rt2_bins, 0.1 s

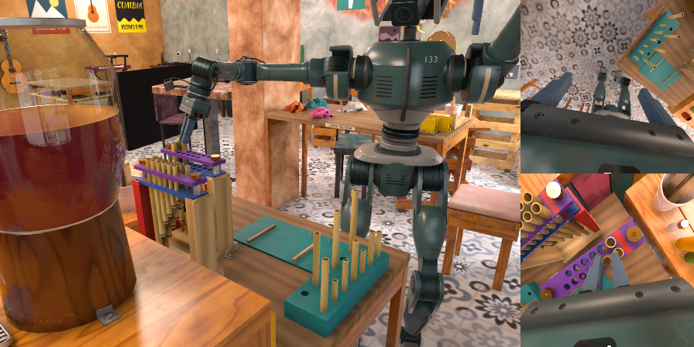R 424 -616 328, 26 -27 -93, -72 -70 0, 15. L 492 162 612, 0 0 -100, 0 -100 0, 110. Base. Camera 1423 -69 615, -90 -28 -34, -29 96 -2

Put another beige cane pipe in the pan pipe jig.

0 128 128 128 128 128 128 189 128 128 128 128 128 128 0 128 128 128
